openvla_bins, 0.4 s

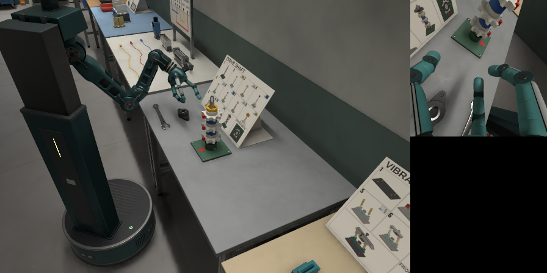R -97 -174 1334, 31 93 -17, -87 21 -45, 59, tips 0 -78 152, 24 14 153, -7 4 152. Base. Camera 839, 1 -79 -62

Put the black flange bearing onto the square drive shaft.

100 127 187 127 155 143 101 128 128 128 128 128 128 128 128 128 128 128 128
